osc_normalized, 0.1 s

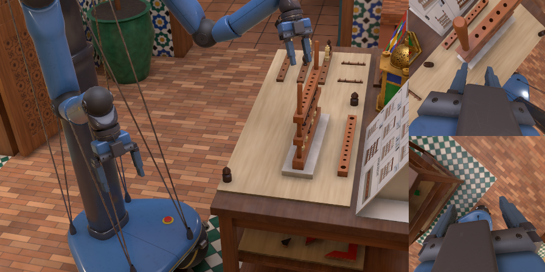R 417 -358 968, 27 -11 -96, -39 -92 0, 94. L 622 281 1070, 39 -35 -85, -67 -74 0, 40. Base. Camera 1334 -1189 1890, -50 66 -55, 83 56 -8

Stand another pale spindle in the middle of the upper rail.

[0.000, 0.000, 0.000, 0.000, 0.000, 0.000, -1.00, -0.040, 0.139, -0.035, -0.003, -0.002, 0.094, 0.16, 0.000, 0.000, 0.000]
